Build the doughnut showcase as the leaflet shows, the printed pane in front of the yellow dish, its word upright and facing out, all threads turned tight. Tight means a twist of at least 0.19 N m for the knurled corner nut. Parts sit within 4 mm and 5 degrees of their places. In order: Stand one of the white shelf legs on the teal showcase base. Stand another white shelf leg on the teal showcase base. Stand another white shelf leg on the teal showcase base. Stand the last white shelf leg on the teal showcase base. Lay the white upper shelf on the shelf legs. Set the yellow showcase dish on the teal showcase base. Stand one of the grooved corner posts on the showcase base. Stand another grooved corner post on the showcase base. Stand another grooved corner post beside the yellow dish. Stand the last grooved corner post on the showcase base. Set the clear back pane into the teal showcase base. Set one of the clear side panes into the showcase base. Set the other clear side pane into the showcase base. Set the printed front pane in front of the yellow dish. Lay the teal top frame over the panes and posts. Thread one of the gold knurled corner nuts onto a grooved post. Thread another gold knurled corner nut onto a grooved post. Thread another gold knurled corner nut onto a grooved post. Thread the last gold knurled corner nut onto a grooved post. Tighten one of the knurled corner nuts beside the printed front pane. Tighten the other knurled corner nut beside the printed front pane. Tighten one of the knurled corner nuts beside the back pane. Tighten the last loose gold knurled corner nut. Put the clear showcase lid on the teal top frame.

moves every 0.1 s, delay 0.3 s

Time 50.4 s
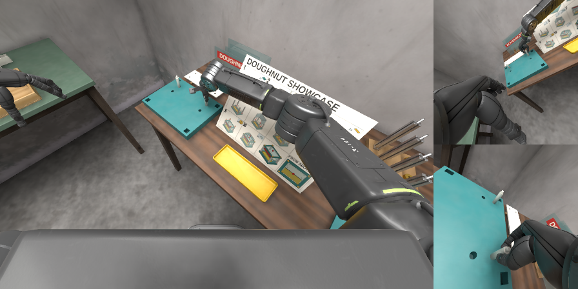C559 R488624386500600501469499595004t513527604i513549605m506538554r492535548l482535544e549571310 L398569317500600500458500409081t513510603i518411604m503410605r489410602l476412586e371557232 E500558

hold
Rt501505499i501496499
Rt500501500i500499500
Rt500499500i500501500
Rt500498500i500501500
Rt500498500i500502500
Rt500497500i499502500
Rt500494500i499508500m500500501r500500501l500500501
Rt500494500i499509500m500501503r500499504
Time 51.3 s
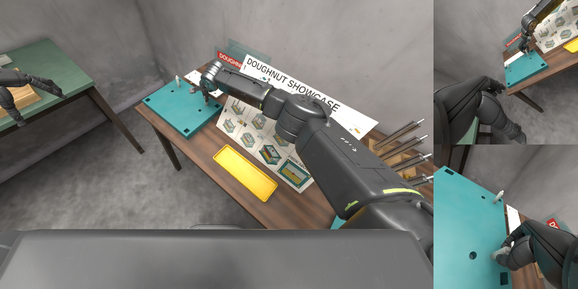C559 R488624386500600501469499595006t513525604i513550605m506538554r492535548l482535544e549571310 L398569317500600500458500409081t513510603i518411604m503410605r489410602l476412586e371557232 E500558

Ri500508500m500499505r500499503l501498503
Rl500499503
Rm500500502r500500502
Rm500500503l500500501
Rl500500501
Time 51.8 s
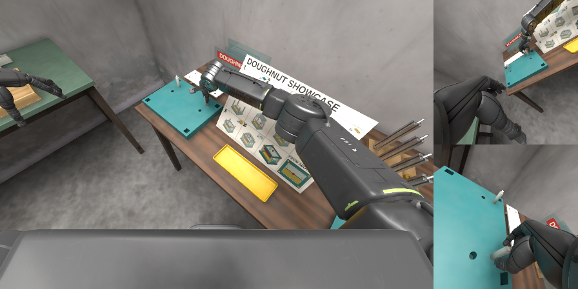C559 R488624386500600501469499595017t512519604i513560605m506537558r492534551l482534546e549571310 L398569317500600500458500409081t513510603i518411604m503410605r489410602l476412586e371557232 E500558

Rr500500502l500500501
R501497498l500500501
R501489498r500500502l501500501
R501480499l501499502
R501471499
R502463499
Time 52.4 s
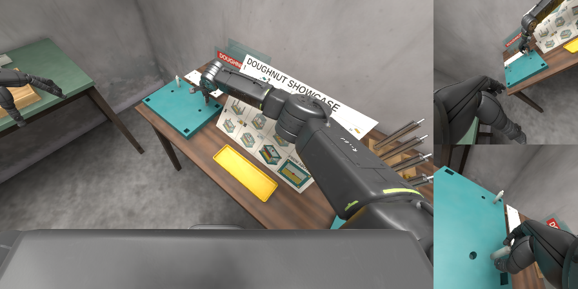C559 R488624386500600501469499595018t512518604i513561605m506537562r492534554l481534548e549571310 L398569317500600500458500409081t513510603i518411604m503410605r489410602l476412586e371557232 E500558

R501452499500501500500
R501443499
R501435499499502500500
R501431499e498464505
R501430498499502500500e495460505
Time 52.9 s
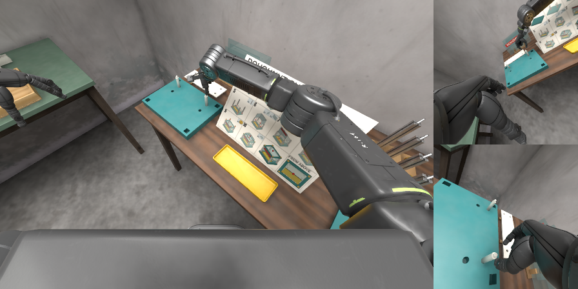C559 R488610386500600501470499595018t512518604i513561605m506537562r492534555l482533550e551566312 L398569317500600500458500409081t513510603i518411604m503410605r489410602l476412586e371557232 E500558

R503432497500502500500e499453503 Le500499502
R513439493500502500500e513452500
R527449488500502500500e529453498
R543464481500502500500e547458494
R555477475499502500500e560470489
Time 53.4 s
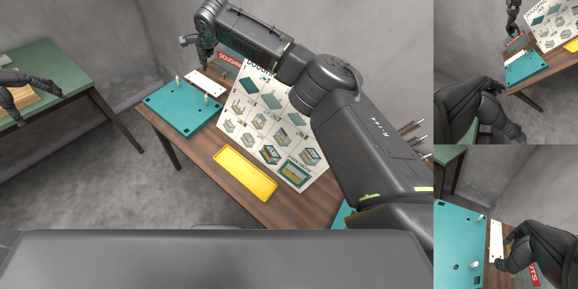C559 R488583386500600501472499596018t512518604i513561605m506537562r492534555l482533550e552552314 L398569317500600500458500409081t513510603i518411604m503410605r489410602l476412586e372557232 E500558

R562487472499502500500e566477483
R564492470499502500500e565483479
R565494470499502500500e562489476
R565495470499502500500e560495472
R565496471498502500500
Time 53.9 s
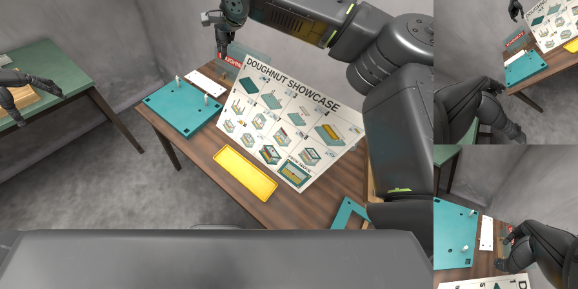C559 R506570378500600502475498597018t512518604i513561605m506537562r492534555l482533550e571536311 L398569317500600500458500409081t513510603i518411604m503410605r489410602l476412586e371557232 E500558

R565497471
R565498471499502500500
R565498470499502500500
R565499470e545507458
R565499471499502500500e542505454
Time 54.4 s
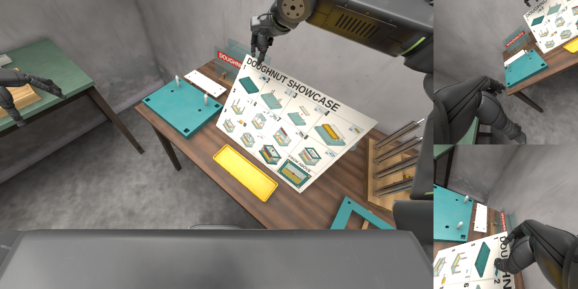C559 R532568366500600501478499597018t512518604i513561605m506537562r492534555l482533550e595534299 L397569317500600500458500409081t513510603i518411604m503410605r489410602l476412586e371557232 E500558

R564499471e538508453
R564499471499502500500e534510452
R564500471499502499500
R565500471499502499500
R565501471
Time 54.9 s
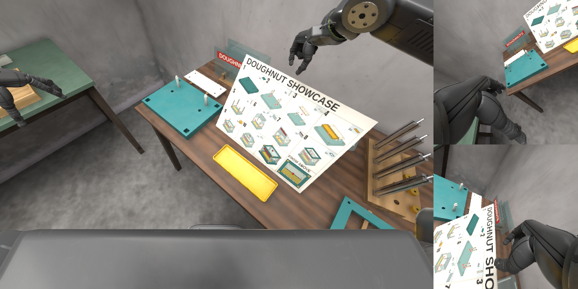C559 R558567355500600501480499598018t512518604i513561605m506537562r492534555l482533550e614537281 L397569318500600500458500409081t513510603i518411604m503410605r489410602l476412586e371557232 E500558

R565501470499502500500
R564501470
R564501471500502500500
R564501471500502500500
R564502471500502499500
